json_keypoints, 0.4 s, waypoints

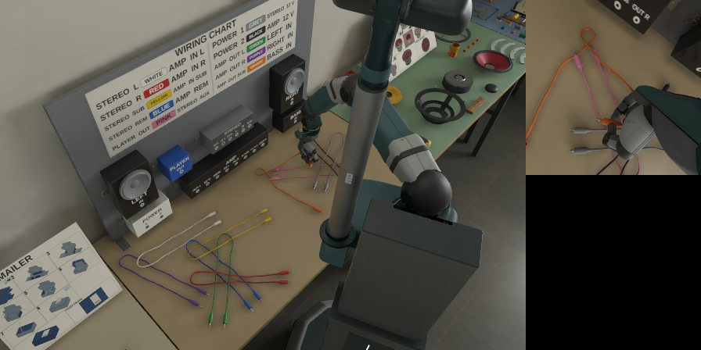R 419 364 54, -42 -56 -72, 40 59 -70, 1, tips 17 35 106, 18 56 108, 6 45 62. Base. Camera -682 121 1326, 59 24 -77, 37 -93 0
{"arm": {"points": [468.8, 430.8, 139.6, 414.8, 357.5, 60.8, 423.1, 369.8, 46.4], "thumb": [17.2, 35.1, 105.6], "index": [18.5, 56.4, 108.1], "middle": [6.2, 45.1, 62.4]}, "base": [0.0, 0.0, 0.000]}

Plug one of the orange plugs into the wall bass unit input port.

{"arm": {"points": [517.3, 412.4, 154.5, 451.4, 374.7, 61.1, 465.7, 383.1, 49.7], "thumb": [18.2, 41.6, 103.1], "index": [19.5, 49.4, 104.6], "middle": [6.2, 45.1, 62.3]}, "base": [-0.1, 0.0, 0.000]}
